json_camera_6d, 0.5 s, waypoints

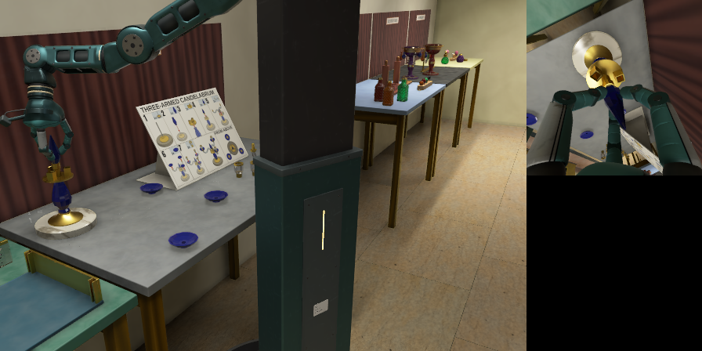R -571 -65 1243, -5 81 58, -9 -58 81, 22, tips 0 -21 151, 16 9 152, -17 10 152. Base. Camera 587, -2 -94 -35
{"arm": {"position": [-0.571, -0.065, 1.243], "rotation": [-0.994, 0.016, -0.104, -0.094, -0.583, 0.807], "gripper": 0.022, "thumb": [0.000, -0.021, 0.151], "index": [0.016, 0.009, 0.152], "middle": [-0.017, 0.010, 0.152]}, "base": [0.000, 0.000, 0.000]}

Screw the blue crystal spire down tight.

{"arm": {"position": [-0.570, -0.055, 1.246], "rotation": [-0.951, -0.122, 0.284, 0.302, -0.559, 0.772], "gripper": 0.024, "thumb": [0.000, 0.012, 0.131], "index": [-0.022, -0.013, 0.118], "middle": [0.021, -0.012, 0.119]}, "base": [0.000, 0.000, 0.000]}
